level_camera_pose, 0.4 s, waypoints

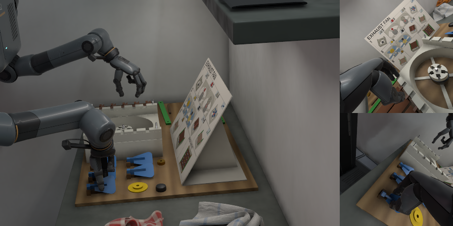R -236 702 1297, 1 99 -12, -8 12 99, 5, tips 16 27 124, 24 49 124, 6 50 123, -13 40 60. L -177 581 1739, 1 100 0, -98 0 20, 43, tips 17 -17 124, 26 -77 125, 6 -77 124, -13 -40 67. Base. Camera 741, -2 36 93, 100 5 0
R441676574501599488492512599005t500500500i500500500m500500500r500500500 L456645685501600500402500520043t500500500i500500500m500500500r500500500 B500500500

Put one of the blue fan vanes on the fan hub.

R441673574501599488492512599000t502512498i499494498m500499500r500501497 L456645684501600501402500520044m500499500
